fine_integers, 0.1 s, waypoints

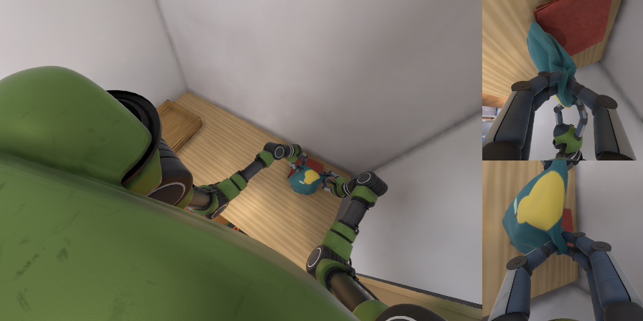R 576 -157 221, 51 50 -70, 79 5 61, 0, tips 0 -12 144, 12 6 146, -12 3 146. L 569 -32 221, 14 -56 -82, 90 -28 34, 2, tips 0 11 144, 12 -8 146, -12 -8 146. Base. Camera 87 34 1008, 38 25 -89, 55 -84 0
57551,-15706,22095,17499,22062,11646,0,0,-1190,14353,1151,594,14649,-1152,269,14614,56853,-3161,22140,21226,14118,-2777,212,0,1130,14431,1151,-793,14600,-1152,-791,14573,0,0,0

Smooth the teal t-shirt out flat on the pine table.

60097,-15505,20768,17945,22318,11351,0,0,855,13303,1151,-1267,13679,-1151,-1438,13688,59350,-2971,20800,20887,14569,-2624,0,0,-967,13362,1151,911,13807,-1151,821,13814,30,-52,-3
